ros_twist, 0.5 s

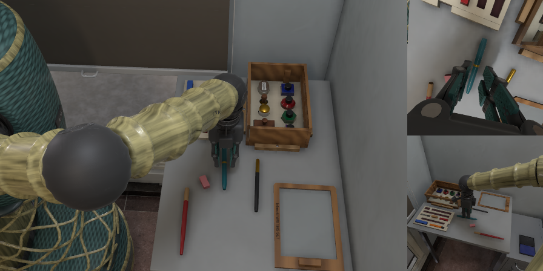R 623 -81 58, 0 0 -100, 100 -1 0, 26. Camera 592 -820 1074, -2 62 -78, 100 1 -1

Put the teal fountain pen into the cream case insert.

twist: {linear: {x: -0.002, y: 0.001, z: -0.066}, angular: {x: -0.01, y: 0.00, z: 0.01}}
gripper: {position: 0.026}
